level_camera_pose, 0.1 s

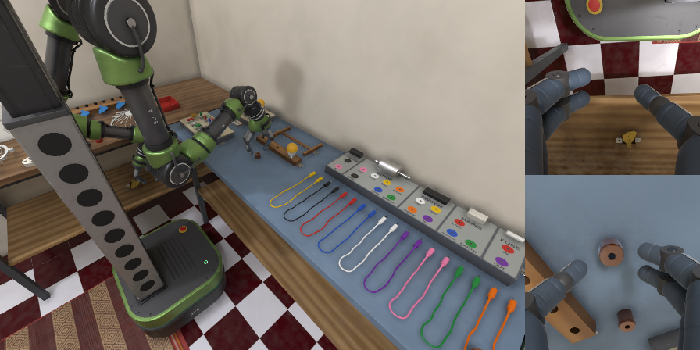R -20 567 829, -8 100 -2, -94 -9 -34, 46, tips 0 -32 145, 12 31 147, -12 31 147. L -558 794 891, 0 100 0, -84 0 -54, 40, tips 0 29 145, 12 -28 147, -12 -28 146. Base. Camera 1413, 0 65 76, 100 0 0
R495642457492600498406491466046t500500500i500500500m500500500 L360698473500600500416500446040t500500500i500500500m500500500 B500500500

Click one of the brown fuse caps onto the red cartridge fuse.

R495642457492600497406492466047
